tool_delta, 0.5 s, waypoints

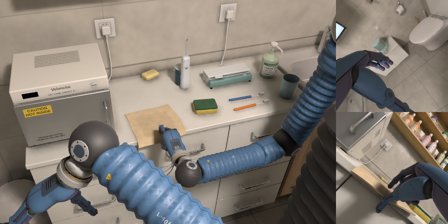R -16 861 872, -26 61 75, -19 -79 58, 29, tips 16 9 144, 15 71 143, 6 35 80, -9 31 71. L -225 611 372, 0 100 0, 95 0 31, 116, tips 15 27 139, 23 -111 142, 6 -111 142, -11 -111 137. Camera 858, 0 64 77, 100 -1 0

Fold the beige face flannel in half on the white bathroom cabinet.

R500504497500500500491t499506500i500492500m500499500r500500500 L499500500500500500500
